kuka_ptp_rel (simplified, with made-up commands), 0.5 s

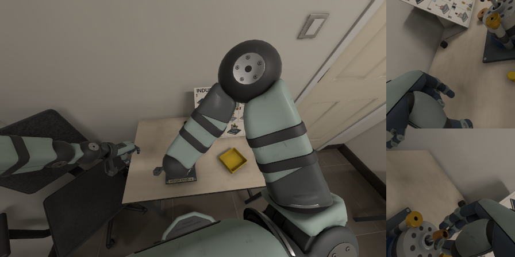R joints 134 -6 57 134 63 17 48, 393 -31 137, 5 2 -100, 100 -9 5, 9, tips 13 27 104, 21 50 105, 5 47 105, -9 36 47. L joints 139 24 6 121 -11 1 -62, 463 165 111, 0 1 -100, -67 74 1, 26, tips 13 -13 104, 13 -66 105, 5 -36 62, -8 -34 55. Torso joints 720. Base. Head -16 51. Camera 127 -20 648, 61 -18 -78, -28 -96 0

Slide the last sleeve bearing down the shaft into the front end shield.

R: PTP_REL {A1 0.22, A2 0.11, A3 0.12, A4 0.22, A5 0.03, A6 -0.12, A7 0.09}
R: GRIP(24.2)
R: SET_thumb({thumb_x -0.1, thumb_y -8.4, thumb_z 0.7})
R: SET_index({index_x 0.1, index_y 9.1, index_z 0.7})
R: SET_middle({middle_x 0.0, middle_y 9.7, middle_z 0.5})
R: SET_ring({ring_x 0.5, ring_y -1.6, ring_z 3.5})
L: PTP_REL {A1 0.07, A2 0.03, A3 -0.03, A4 0.12, A5 -0.01, A6 0.07, A7 -0.04}
L: GRIP(25.7)
